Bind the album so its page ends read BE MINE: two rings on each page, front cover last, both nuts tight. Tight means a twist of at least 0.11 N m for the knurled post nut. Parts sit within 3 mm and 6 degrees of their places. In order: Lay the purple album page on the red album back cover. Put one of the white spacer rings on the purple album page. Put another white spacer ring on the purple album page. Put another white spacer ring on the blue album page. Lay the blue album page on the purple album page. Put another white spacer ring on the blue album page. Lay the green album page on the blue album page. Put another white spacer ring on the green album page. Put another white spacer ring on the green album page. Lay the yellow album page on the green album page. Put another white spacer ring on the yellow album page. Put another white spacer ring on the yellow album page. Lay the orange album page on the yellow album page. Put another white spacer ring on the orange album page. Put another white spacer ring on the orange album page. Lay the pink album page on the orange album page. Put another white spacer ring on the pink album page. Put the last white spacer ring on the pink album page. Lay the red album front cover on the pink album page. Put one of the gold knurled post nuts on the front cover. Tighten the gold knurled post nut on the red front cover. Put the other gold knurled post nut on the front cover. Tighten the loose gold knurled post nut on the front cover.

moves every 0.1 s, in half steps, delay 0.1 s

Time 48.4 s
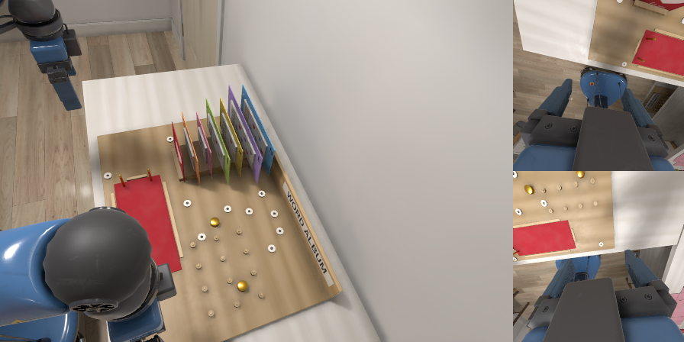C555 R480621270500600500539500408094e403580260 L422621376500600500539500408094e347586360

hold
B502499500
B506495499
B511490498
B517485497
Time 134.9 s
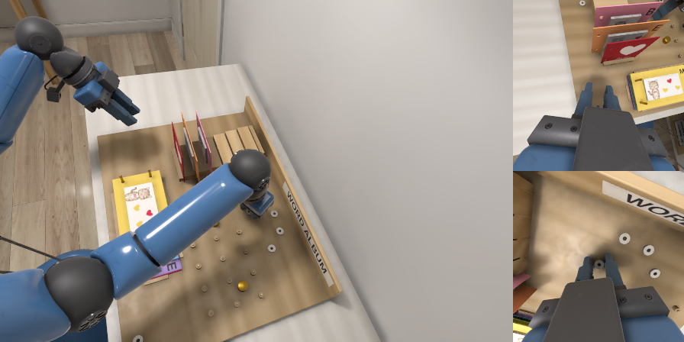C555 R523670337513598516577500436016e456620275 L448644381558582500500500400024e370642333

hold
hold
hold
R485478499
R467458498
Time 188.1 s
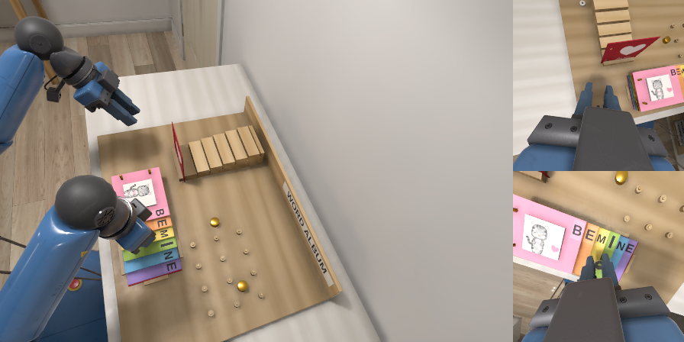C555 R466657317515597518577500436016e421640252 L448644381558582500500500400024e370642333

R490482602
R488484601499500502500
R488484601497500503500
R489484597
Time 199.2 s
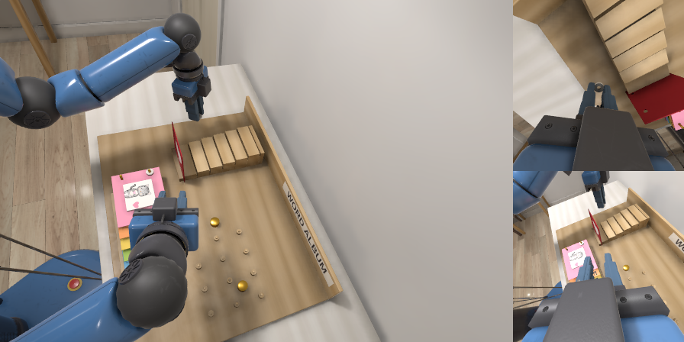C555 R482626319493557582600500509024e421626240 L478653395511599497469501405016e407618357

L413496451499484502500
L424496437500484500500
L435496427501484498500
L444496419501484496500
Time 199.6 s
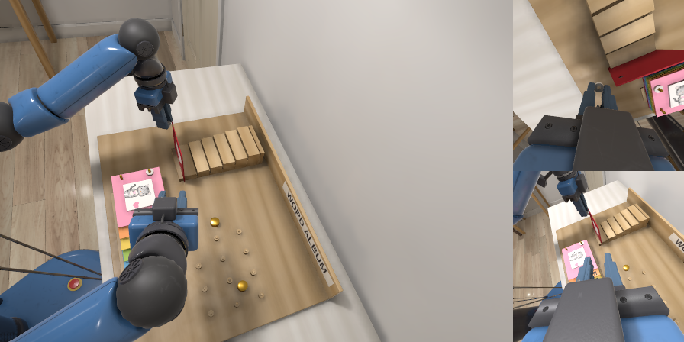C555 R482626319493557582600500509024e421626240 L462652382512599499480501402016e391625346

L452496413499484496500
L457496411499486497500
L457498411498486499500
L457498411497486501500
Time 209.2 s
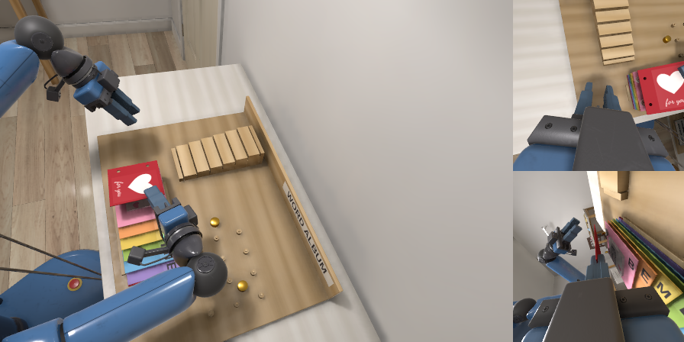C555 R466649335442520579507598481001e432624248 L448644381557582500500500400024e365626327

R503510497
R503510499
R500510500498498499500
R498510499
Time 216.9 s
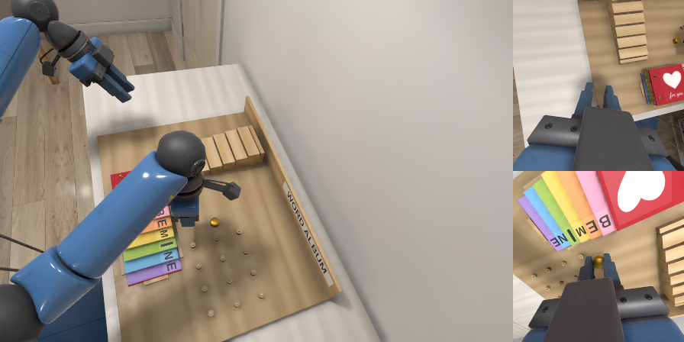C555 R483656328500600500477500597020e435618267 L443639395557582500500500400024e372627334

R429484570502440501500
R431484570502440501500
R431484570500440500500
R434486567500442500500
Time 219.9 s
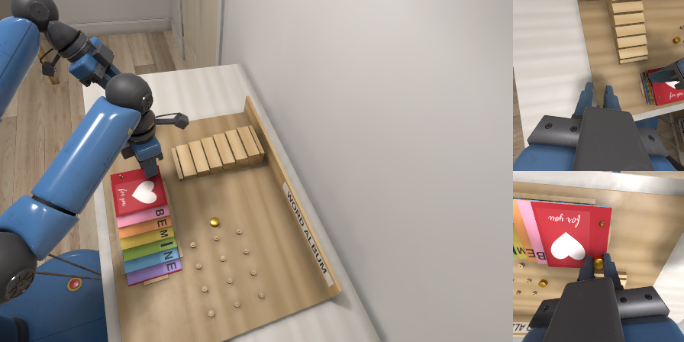C555 R460657353500600500461500592020e430613281 L443639395557582500500500400024e372627334

R500502500500608500500
R500502500500608500500
R500502500500608500500
R500502500500608500500
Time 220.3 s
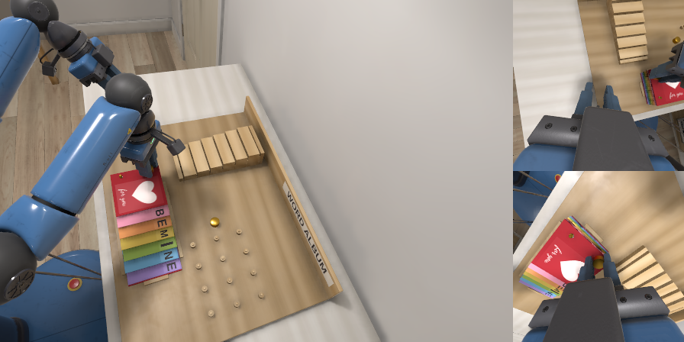C555 R460657353500600500542500591020e430613281 L443639395557582500500500400024e372627334

R500502500500610500500
R500502500502610501500
R500502500502608501500
R500502500500608500500
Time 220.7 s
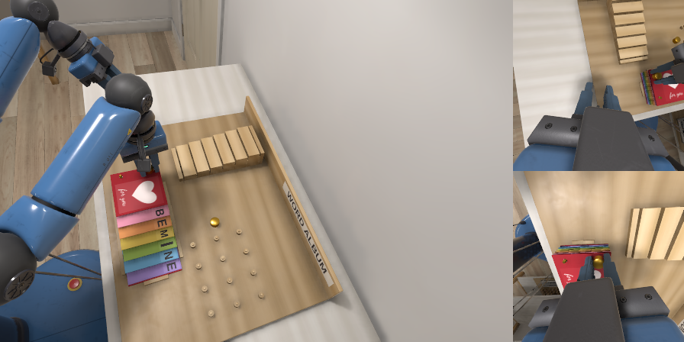C555 R460657353500600501596500529020e430613280 L443639395557582500500500400024e372627334

R500502500500608500500
R500502500500608500500
R500502500500608500500
R500502500500608500500
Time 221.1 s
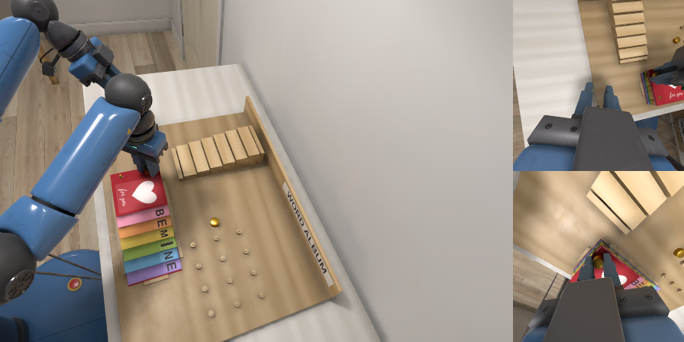C555 R460657353500600500586500449020e430613281 L443639395557582500500500400024e372627334

R500502500500608500500
R500502500500608500500
R500502500502608501500
R500502500502608501500
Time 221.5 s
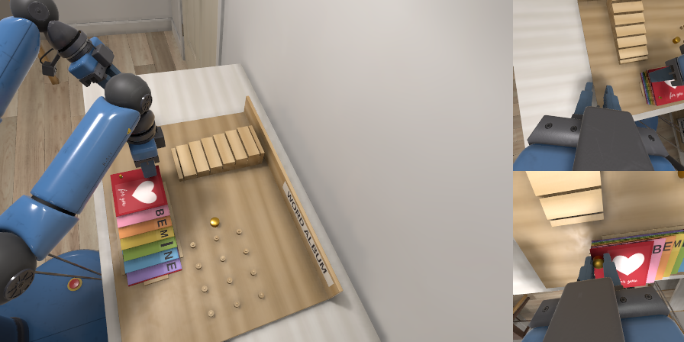C555 R460657353500600500520500402020e430613281 L443639395557582500500500400024e372627334

R500502500500610500500
R500502500500610500500
R500502500502608501500
R500502500502608501500
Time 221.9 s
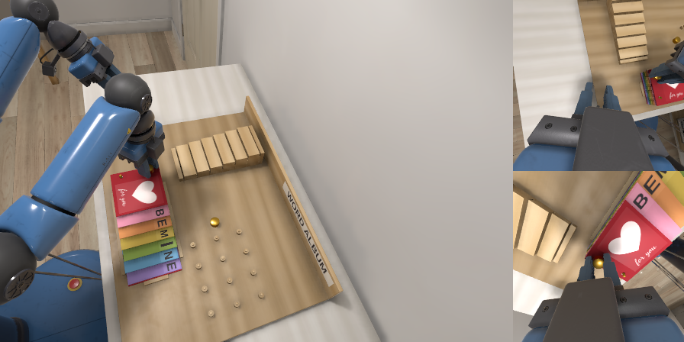C555 R460657353500600500440500420020e430613281 L443639395557582500500500400024e372627334

R500502500500608500500
R500502500500608500500
R500502500500608500500
R500504500500600500510
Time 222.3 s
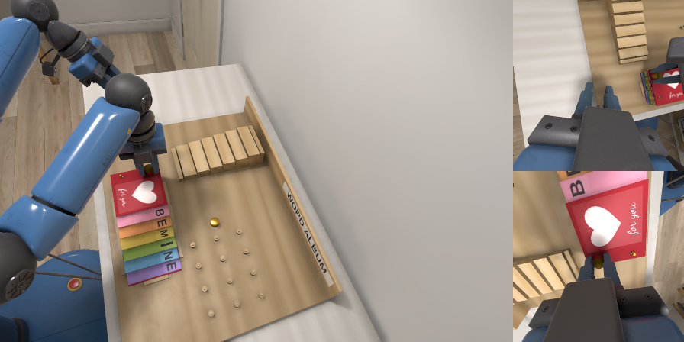C555 R460657353500600500400500490020e430613281 L443639395557582500500500400024e372627334

R500502500500562500507
hold
hold
R500500500500500500500
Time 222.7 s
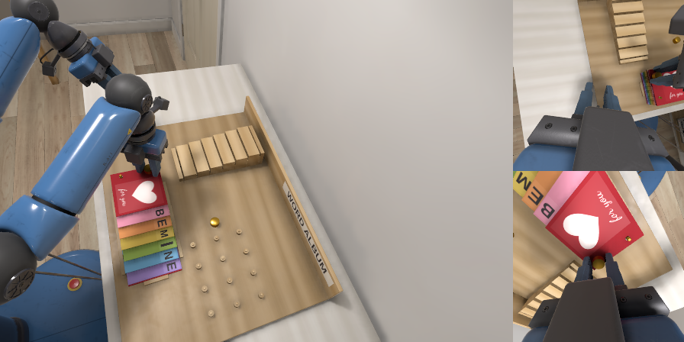C555 R460658353500600500402500518027e430613281 L443639395557582500500500400024e372627334

R500500500
hold
hold
R500498500500450500500
R500498500500400500500
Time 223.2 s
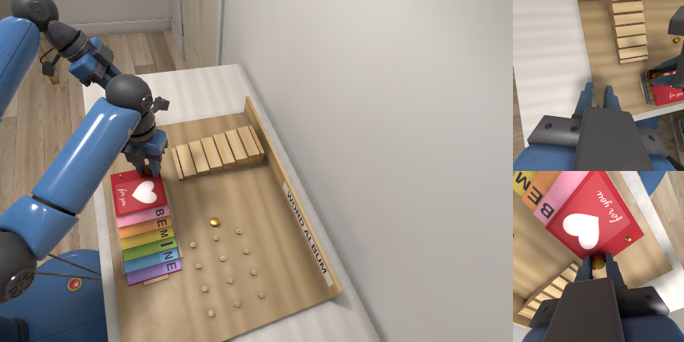C555 R460658353500600500400500502027e430613281 L443639395557582500500500400024e372627334

R500500500500386500500
R500500500500384500500
R500500500500384500500
R500498500500384500500
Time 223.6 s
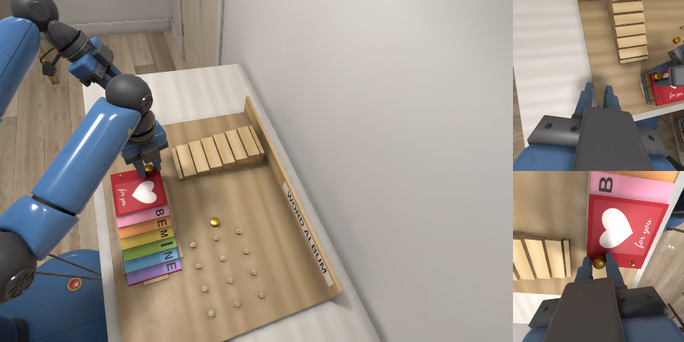C555 R460658353500600500435500424027e430613281 L443639395557582500500500400024e372627334

R501498498500384500500
R501500498500384500500
R500500500500384500500
R500498500500384500500
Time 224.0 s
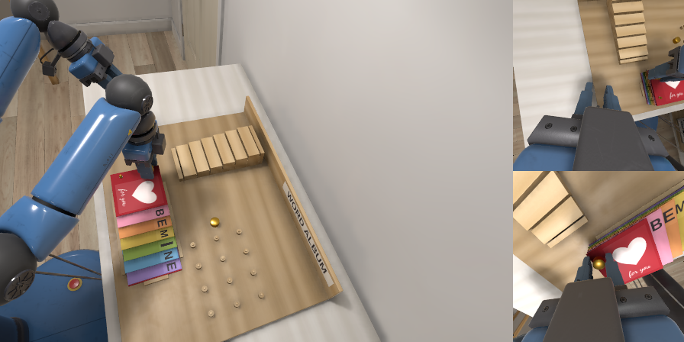C555 R461658353500600501519500402027e430613280 L443639395557582500500500400024e372627334

R500498500500382500500
R498500499498382499500
R498500499498384499500
R500498500500384500500
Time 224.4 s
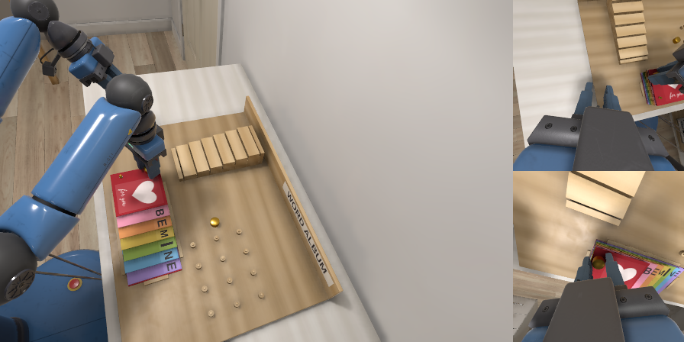C555 R460658353500600500583500444027e430613281 L443639395557582500500500400024e372627334

R500498500500384500500
R500500500500384500500
R500500500500384500500
R500498500500384500500
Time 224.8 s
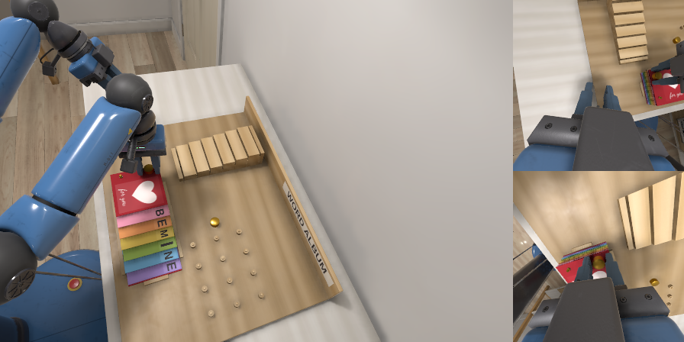C555 R460658353500600500591500540027e430613281 L443639395557582500500500400024e372627334

R500498500500384500500
R500500500500384500500
R500500500500384500500
R500500500501384498500
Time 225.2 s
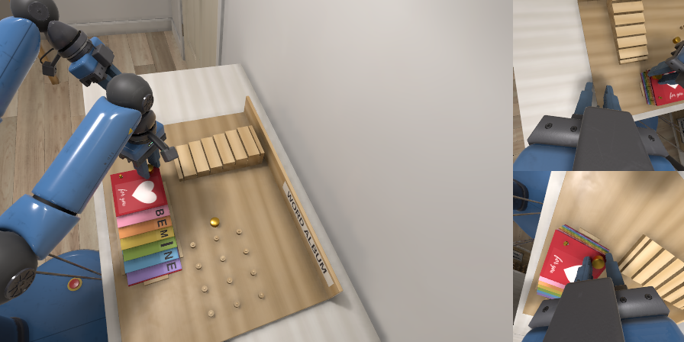C555 R461657353500600500526500597027e430613281 L443639395557582500500500400024e372627334

R498498499501384498500
R499498497500382500500
R501500498500384500500
R500500500500392500472
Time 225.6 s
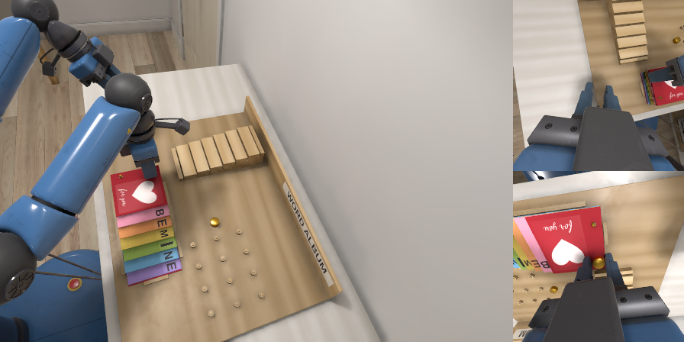C555 R460657353500600500440500580027e430613280 L443639395557582500500500400024e372627334

R500500500500434500500
R500498500500478500500
hold
hold
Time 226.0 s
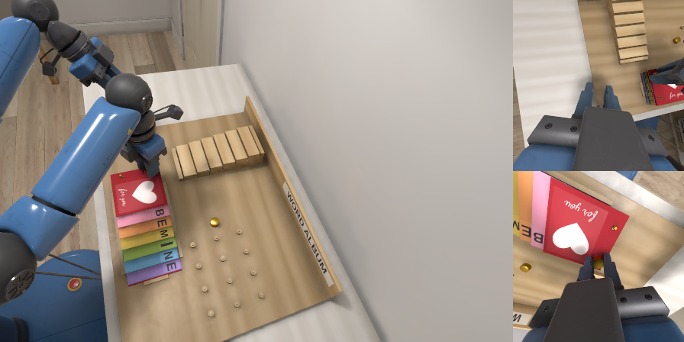C555 R460657353500600500419500559021e430613281 L443639395557582500500500400024e372627334

hold
R500500500500550500500
R500500500500600500500
R500500500500614500500
R500500500500616500500
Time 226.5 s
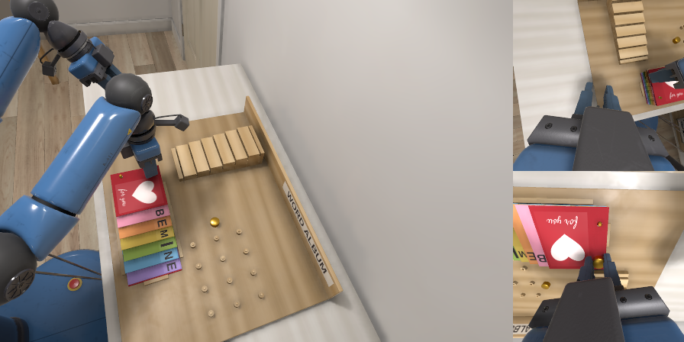C555 R460657353500600500467500594021e430613281 L443639395557582500500500400024e372627334

R500500500500616500500
R500500500500616500500
R500500500500616500500
R500500500502616501500
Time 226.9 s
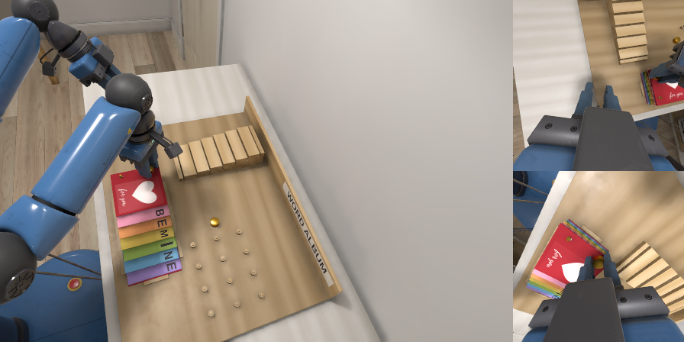C555 R460657353500600500553500585021e430613281 L443639395557582500500500400024e372627334

R500500500502616501500
R500500500500616500500
R500500500500616500500
R500500500500616500500
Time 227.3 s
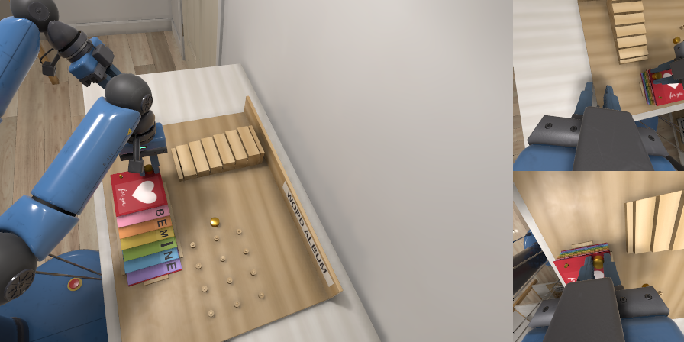C555 R460657353500600500599500512021e430613281 L443639395557582500500500400024e372627334

R500500500500618500500
R500500500500618500500
R500500500500616500500
R500500500502616501500
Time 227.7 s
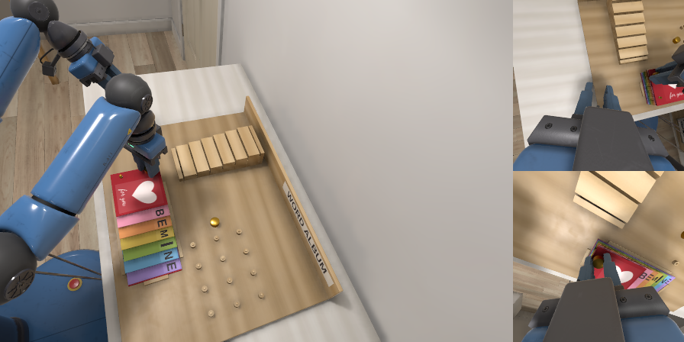C555 R460657353500600500578500438021e430613281 L443639395557582500500500400024e372627334

R500500500502616501500
R500500500500616500500
R500500500500616500500
R500500500502616501500
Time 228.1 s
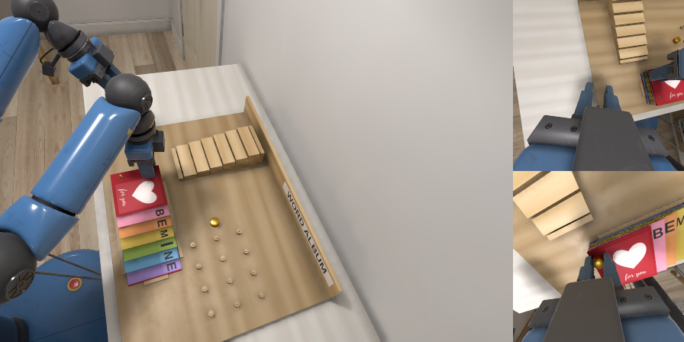C555 R460658353500600500490500401021e430613281 L443639395557582500500500400024e372627334

R500500500500616500500
R500500500500618500500
R500500500502618501500
R500500500500616500500
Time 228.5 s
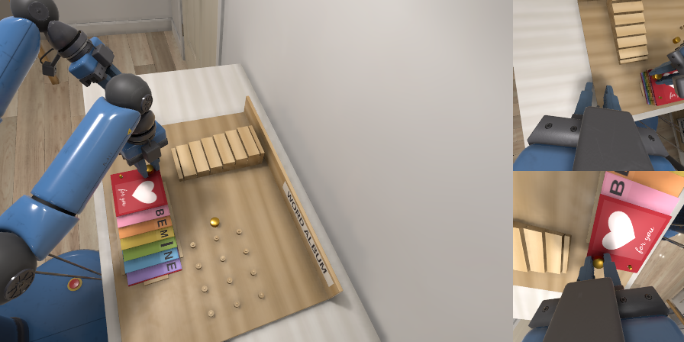C555 R460658353500600500416500446021e430613281 L443639395557582500500500400024e372627334

R500500500500616500500
R500500500500608500510
R500500500500566500507
R500500500500522500500
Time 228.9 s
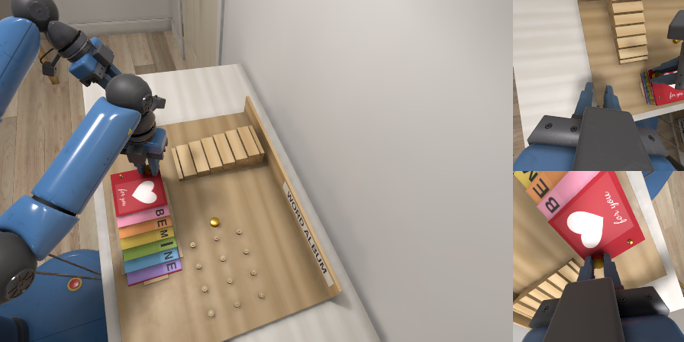C555 R460658353500600500401500516021e430613281 L443639395557582500500500400024e372627334

hold
hold
hold
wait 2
R500498500500450500500
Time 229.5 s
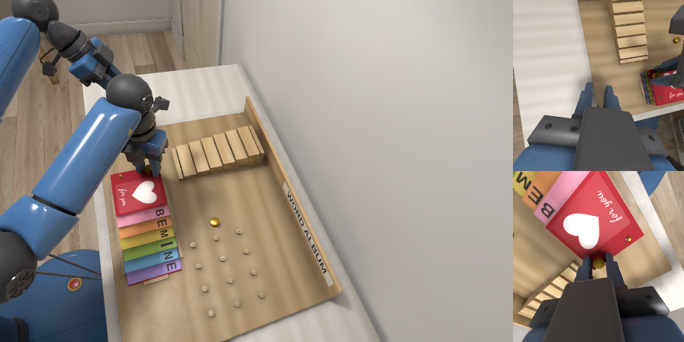C555 R460658353500600500402500518028e430613281 L443639395557582500500500400024e372627334

R500500500500400500500
R500500500500386500500
R498500499500384500500
R498498499500384500500
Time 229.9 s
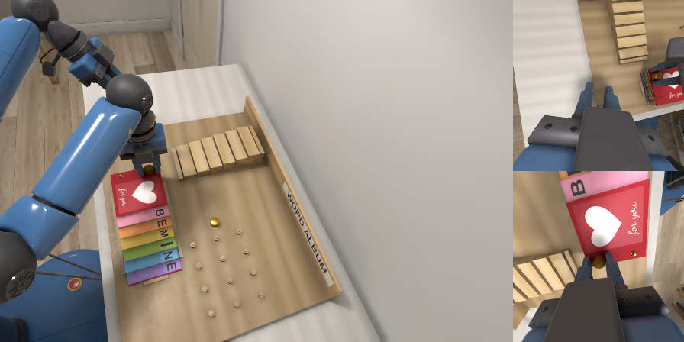C555 R460658353500600500414500449028e430613281 L443639395557582500500500400024e372627334

R500500500500384500500
R500500500500384500500
R501500498500384500500
R501498498500384500500
